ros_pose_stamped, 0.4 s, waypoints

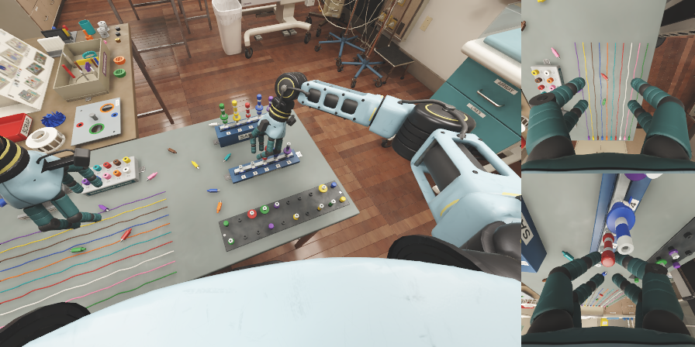R 487 -77 96, -20 39 -90, -89 -45 1, 13, tips 18 -16 130, 19 14 130, -19 13 130, -19 -14 130. L 314 304 253, 0 -1 -100, -98 -19 0, 61, tips 18 38 131, 19 -39 131, -19 -38 131, -19 38 131. Base. Head -10 60. Camera 119 -10 608, 49 -9 -87, -17 -99 0
right_pose: {position: {x: 0.4866, y: -0.0766, z: 0.0961}, orientation: {x: -0.829, y: 0.512, z: 0.193, w: 0.116}}
right_gripper: {position: 0.0133}
right_thumb: {thumb_x: 0.0183, thumb_y: -0.0158, thumb_z: 0.1303}
right_index: {index_x: 0.0186, index_y: 0.0137, index_z: 0.1301}
right_middle: {middle_x: -0.0186, middle_y: 0.0135, middle_z: 0.1304}
right_ring: {ring_x: -0.0186, ring_y: -0.0136, ring_z: 0.1303}
left_pose: {position: {x: 0.3141, y: 0.3039, z: 0.2532}, orientation: {x: 0.770, y: -0.638, z: 0.002, w: 0.002}}
left_gripper: {position: 0.0607}
left_thumb: {thumb_x: 0.0183, thumb_y: 0.0383, thumb_z: 0.1312}
left_index: {index_x: 0.0186, index_y: -0.0385, index_z: 0.1309}
left_middle: {middle_x: -0.0186, middle_y: -0.0383, middle_z: 0.1311}
left_ring: {ring_x: -0.0186, ring_y: 0.0382, ring_z: 0.1313}
base: {forward: 0.0000, left: 0.0000, turn_left: 0.000}
head: {pan: -0.173, tilt: 1.050}

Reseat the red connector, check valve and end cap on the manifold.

right_pose: {position: {x: 0.4868, y: -0.0771, z: 0.1247}, orientation: {x: -0.829, y: 0.512, z: 0.193, w: 0.116}}
right_gripper: {position: 0.0257}
right_thumb: {thumb_x: 0.0183, thumb_y: -0.0208, thumb_z: 0.1310}
right_index: {index_x: 0.0186, index_y: 0.0212, index_z: 0.1311}
right_middle: {middle_x: -0.0186, middle_y: 0.0209, middle_z: 0.1314}
right_ring: {ring_x: -0.0186, ring_y: -0.0210, ring_z: 0.1308}
left_pose: {position: {x: 0.3138, y: 0.3041, z: 0.2532}, orientation: {x: 0.767, y: -0.642, z: 0.000, w: -0.002}}
left_thumb: {thumb_x: 0.0183, thumb_y: 0.0382, thumb_z: 0.1312}
left_index: {index_x: 0.0186, index_y: -0.0382, index_z: 0.1309}
left_middle: {middle_x: -0.0186, middle_y: -0.0388, middle_z: 0.1306}
left_ring: {ring_x: -0.0186, ring_y: 0.0391, ring_z: 0.1306}
base: {forward: 0.0002, left: 0.0002, turn_left: 0.000}
